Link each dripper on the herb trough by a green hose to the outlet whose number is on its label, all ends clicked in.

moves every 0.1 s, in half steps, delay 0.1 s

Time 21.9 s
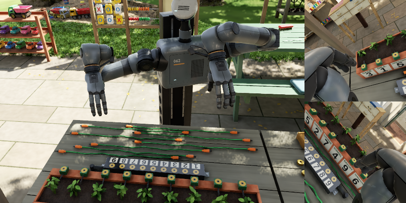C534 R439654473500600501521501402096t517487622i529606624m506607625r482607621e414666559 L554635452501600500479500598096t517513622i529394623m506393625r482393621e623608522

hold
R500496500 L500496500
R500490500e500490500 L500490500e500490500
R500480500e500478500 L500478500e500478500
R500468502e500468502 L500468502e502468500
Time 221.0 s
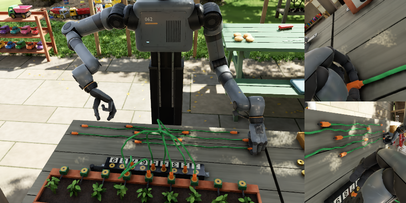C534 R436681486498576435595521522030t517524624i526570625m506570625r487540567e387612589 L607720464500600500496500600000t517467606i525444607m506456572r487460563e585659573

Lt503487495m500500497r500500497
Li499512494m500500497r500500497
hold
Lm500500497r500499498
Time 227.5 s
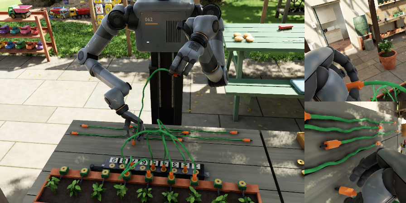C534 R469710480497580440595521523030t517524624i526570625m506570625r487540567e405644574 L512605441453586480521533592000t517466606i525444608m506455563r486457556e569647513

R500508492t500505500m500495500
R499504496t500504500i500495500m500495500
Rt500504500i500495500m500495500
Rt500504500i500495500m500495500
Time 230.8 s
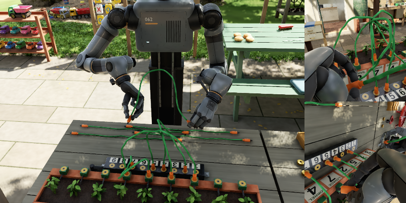C534 R472657458481559422594534503005t516535624i524558625m506555624r487542557e406644560 L530672453442581496516515598001t517467607i525444608m506455563r486457556e582661561

R535398457484506504500 L479616534511500507500
R534404461487506503500t503522492i499487495m500490495r500501499 L480614532511500507500
R531416464489506503500t503524490i499486494m500489494 L483608529511498507500
R523440475491504502500t504526489i499485494m500488494 L486596521511498507500
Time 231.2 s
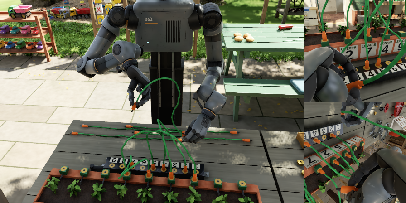C534 R479636449476550417593536495004t516535624i524558625m506554624r486543557e412643542 L525697460437578503515508599001t518467607i525444608m506455563r486457556e580661569

R514460483494502501500i499485494 L490582514509500506500
R506480493 L496560507509500506500
Rt503520493i499488496m500491496 L500544502507500504500t503490496i499510494
Rt503519494 L500528498505500503500t501497499i500504498
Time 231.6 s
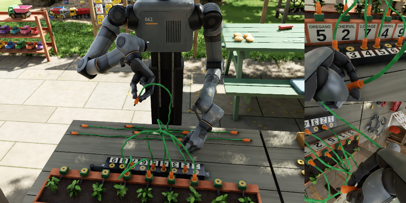C534 R482628445474547416593537492004t516535623i524558625m506554624r486543556e415640533 L524713463433574508514502599001t518467607i525444608m506455563r486457556e579661569

L500516500t500501500i500499500
R500500500t503520493 L500508500i500499500
L502500500t500501500i500498500
L511492499t500502499
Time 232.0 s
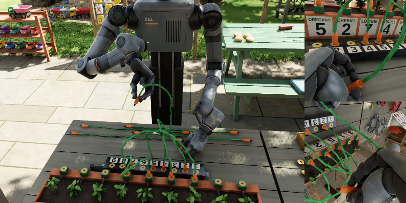C534 R482628445474547416593537492005t516535624i524558625m506554625r486543556e415640533 L524716463433573509514501599004t518469607i525442608m506455563r486457556e580661567

L521484497t500505500i501493500m500500502r500501502
L538472495t500511500i501487500m500501505r500501505
L553460494t500508501m500500506r500501505
L559448502i501494500m500500506r500501505
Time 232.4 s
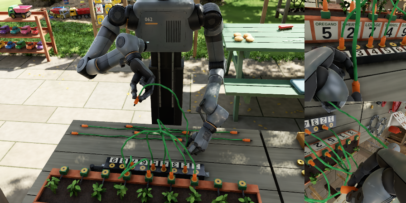C534 R482628445474547416593537492005t516535624i524558625m506554625r486543556e415640533 L530712462433573509514501599016t517477607i526432608m506456567r487458559e583661567

L561438513m500500506r500501505e533486525
L558428531m500501505r500501505
L552422548
L543424558
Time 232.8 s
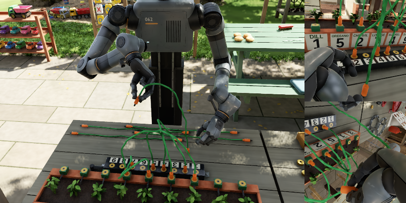C534 R482628445474547416593537492005t516535624i524558625m506554625r486543556e415640533 L542698466433574509514501599020t517479608i526429608m506456574r487460565e590658573

L535430558r500500501
L524448545
L516466529
L507484512
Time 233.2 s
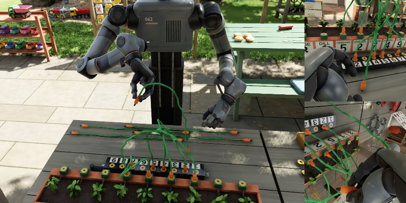C534 R482628446474547416593537492005t516535624i524558625m506554625r486543556e415640533 L549685477433574509514501599020t517479608i526429608m506456574r487460567e596652585

L503494503
hold
hold
Li500500501
Lt500502504i500496506m500500505
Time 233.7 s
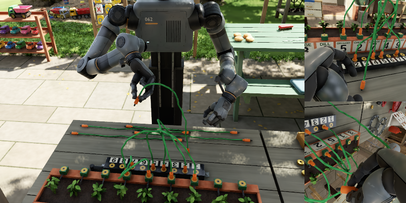C534 R482628445474547416593537492005t516535624i524558625m506554625r486543556e415640533 L550683478433573509514500599020t517479608i526429608m506456574r487460567e597651587

Lt499510512i501485514m500496522
Lt499524515i502473515m500474542
Lt500528510i502471507m500451542
Lt501523502m500443526
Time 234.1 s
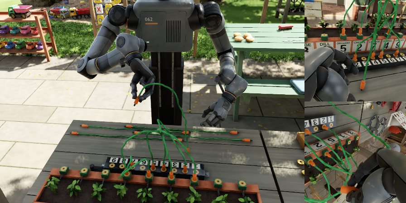C534 R482628445474547416593537492005t516535624i524558625m506554625r486543556e415640533 L550683478433573509514500599041t516489620i527412624m506452599r487460567e597651587

Lm500463507
Lt500505499m500481500
hold
hold
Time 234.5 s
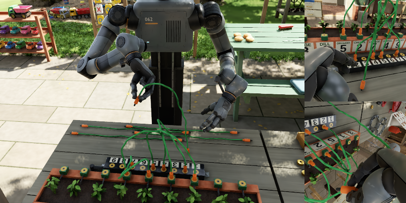C534 R482628445474547416593537492005t516535624i524558625m506554625r486543556e415640533 L550683478433573509514500599096t517512622i529394623m506397624r487460567e597651587

L496500501486516490500t500494502i500503501m500502500
L492500500472532479500t500489502i499511501m500508500
L488500499464542472500t500489501i499515501m500512500
L487500501462546472500t500488500i499512500m500512500
